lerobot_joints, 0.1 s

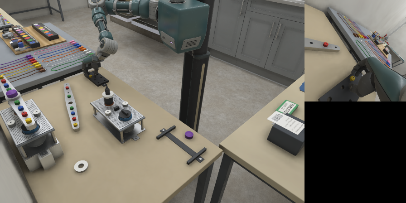R joints 91 43 -115 124 45 -102 132, 473 -182 830, 7 -13 -99, 68 -72 14, 27, tips 15 26 124, 24 67 126, 7 67 125, -10 41 61, -21 40 56. Torso joints 625. Base. Camera 666 937 1458, -36 -71 -60, -89 46 -1
{"j1.pos": 91.5, "j2.pos": 43.3, "j3.pos": -114.6, "j4.pos": 124.3, "j5.pos": 44.6, "j6.pos": -102.0, "j7.pos": 131.6, "grip.pos": 28, "thumb_x.pos": 15.0, "thumb_y.pos": 25.5, "thumb_z.pos": 124.4, "index_x.pos": 24.2, "index_y.pos": 67.1, "index_z.pos": 125.6, "middle_x.pos": 6.5, "middle_y.pos": 67.2, "middle_z.pos": 125.1, "ring_x.pos": -9.5, "ring_y.pos": 41.4, "ring_z.pos": 60.9, "little_x.pos": -21.1, "little_y.pos": 39.7, "little_z.pos": 56.0, "t1.pos": 624.8, "forward.pos": 0.0, "left.pos": 0.0, "turn_left.pos": 0.0}

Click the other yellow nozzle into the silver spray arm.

{"j1.pos": 91.8, "j2.pos": 47.3, "j3.pos": -112.0, "j4.pos": 122.9, "j5.pos": 48.9, "j6.pos": -95.7, "j7.pos": 127.0, "grip.pos": 33, "thumb_x.pos": 14.6, "thumb_y.pos": 21.1, "thumb_z.pos": 125.0, "index_x.pos": 24.2, "index_y.pos": 67.2, "index_z.pos": 125.6, "middle_x.pos": 6.5, "middle_y.pos": 67.5, "middle_z.pos": 125.0, "ring_x.pos": -9.5, "ring_y.pos": 39.5, "ring_z.pos": 63.9, "little_x.pos": -21.1, "little_y.pos": 39.7, "little_z.pos": 57.7, "t1.pos": 624.7, "forward.pos": 0.0, "left.pos": 0.0, "turn_left.pos": 0.0}
